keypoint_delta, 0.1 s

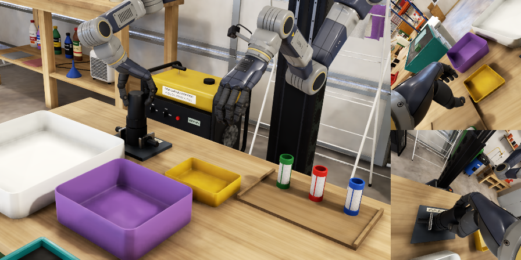R -149 486 1285, 1 100 0, 88 -1 48, 41, tips 15 21 124, 21 77 125, 3 77 125, -12 71 122, -28 73 109. L 106 421 1051, 0 100 0, 70 0 72, 56, tips 15 -11 124, 21 -82 126, 4 -82 125, -12 -83 122, -28 -85 109. Base. Camera 1429, 2 41 91, 100 -5 0

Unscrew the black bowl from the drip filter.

R500499500518501501480501503t502533489i499478495m501488497r500500500l500500500 L500500500504500504497500497t500500500i500500500m500500500r500500500l500500500 B500500500
